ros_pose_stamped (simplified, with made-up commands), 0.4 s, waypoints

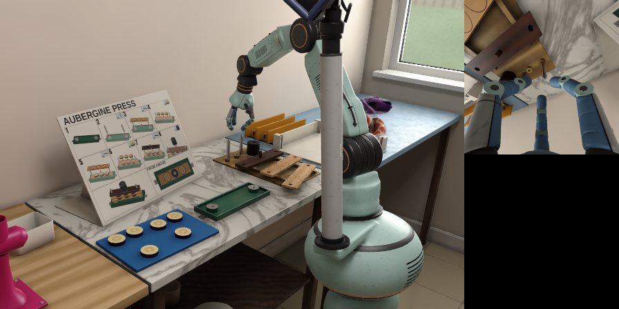R 545 -158 163, 24 -6 -97, 86 48 19, 34, tips 0 -28 147, 20 12 147, -20 12 147. Base. Camera -595 1218 721, 60 -72 -36, -75 -65 5
pose: {position: {x: 0.5447, y: -0.1579, z: 0.1634}, orientation: {x: 0.510, y: 0.851, z: 0.039, w: 0.120}}
gripper: {position: 0.0339}
thumb: {thumb_x: 0.0000, thumb_y: -0.0275, thumb_z: 0.1466}
index: {index_x: 0.0205, index_y: 0.0118, index_z: 0.1468}
middle: {middle_x: -0.0205, middle_y: 0.0119, middle_z: 0.1468}
base: {forward: 0.0000, left: 0.0000, turn_left: 0.000}

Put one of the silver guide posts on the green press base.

pose: {position: {x: 0.5765, y: -0.1659, z: 0.1360}, orientation: {x: 0.302, y: 0.953, z: 0.004, w: 0.024}}
gripper: {position: 0.0053}
thumb: {thumb_x: 0.0000, thumb_y: -0.0118, thumb_z: 0.1412}
index: {index_x: 0.0030, index_y: 0.0017, index_z: 0.1385}
middle: {middle_x: -0.0030, middle_y: 0.0018, middle_z: 0.1385}
base: {forward: -0.0001, left: 0.0000, turn_left: 0.000}
